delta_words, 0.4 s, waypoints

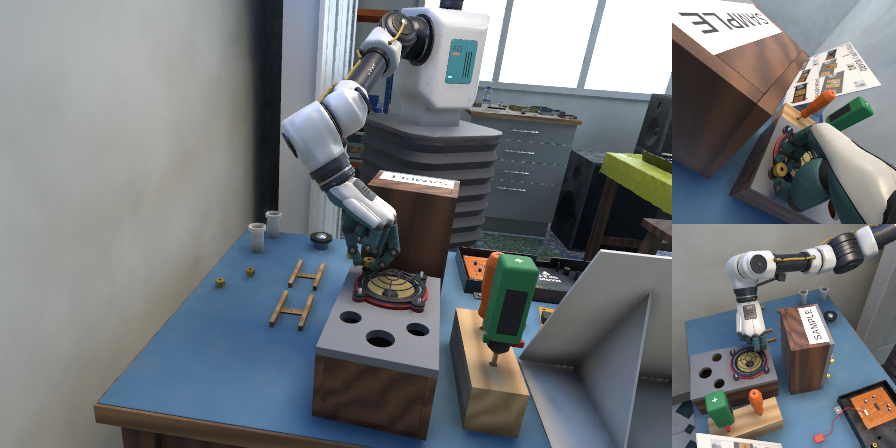R 73 321 671, 0 100 0, 96 0 -28, 14, tips 12 33 123, 24 63 125, 5 60 123, -10 43 56, -22 42 51. Base. Camera 456, 2 36 93, 100 -7 0

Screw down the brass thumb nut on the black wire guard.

R right 2 away 1 ccw 7 open 1t500500500i500500500m500502501r500500500l501499500 B500500500
